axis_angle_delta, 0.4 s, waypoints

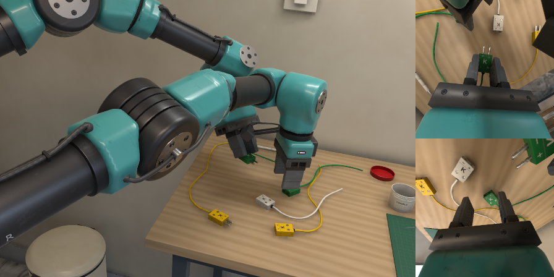R 835 -7 55, -2 1 -100, 43 90 0, 50. L 795 96 77, 4 -60 -80, -100 -6 0, 24. Camera 247 -541 537, 50 73 -46, 84 -54 6

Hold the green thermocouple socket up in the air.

right position: 2.8 0.7 -0.8; rotation: -0.07 -0.30 0.95 27.8
left position: 0.0 0.0 0.0; rotation: -0.72 0.26 0.64 0.1; gripper: 1.2
